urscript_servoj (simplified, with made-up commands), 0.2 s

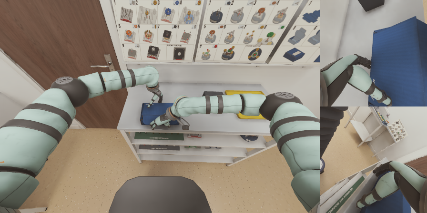R joints 75 44 -85 106 94 -44 -12, 407 -5 35, 12 0 -99, -10 100 -1, 76, tips 14 -6 105, 17 83 105, 4 83 105. L joints 87 29 -81 70 108 -82 40, 535 32 76, -30 32 -90, -66 61 44, 81, tips 13 11 103, 17 -91 104, 4 -90 105. Torso joints 283. Base. Head 0 45. Camera 119 0 548, 65 0 -76, 0 -100 0
right: servoj([1.3171, 0.7729, -1.4800, 1.8505, 1.6493, -0.7684, -0.2045])
right: rq_move(14)
right: set_thumb([0.014, -0.006, 0.105])
right: set_index([0.017, 0.083, 0.105])
right: set_middle([0.004, 0.083, 0.105])
left: servoj([1.5170, 0.5024, -1.4096, 1.2215, 1.8847, -1.4367, 0.6941])
left: rq_move(0)
left: set_thumb([0.013, 0.011, 0.103])
left: set_index([0.017, -0.091, 0.104])
left: set_middle([0.004, -0.090, 0.105])
set_torso([0.283])
set_base([0.000, 0.000, 0.0000])
set_head([0.0005, 0.7801])

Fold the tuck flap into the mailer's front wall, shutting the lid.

right: servoj([1.3314, 0.7788, -1.4721, 1.8476, 1.6764, -0.7785, -0.2121])
right: rq_move(17)
right: set_thumb([0.010, -0.005, 0.104])
right: set_middle([0.002, 0.082, 0.105])
left: servoj([1.5153, 0.5029, -1.4095, 1.2254, 1.8880, -1.4381, 0.6893])
left: set_index([0.020, -0.083, 0.107])
set_base([0.000, 0.000, -0.0001])
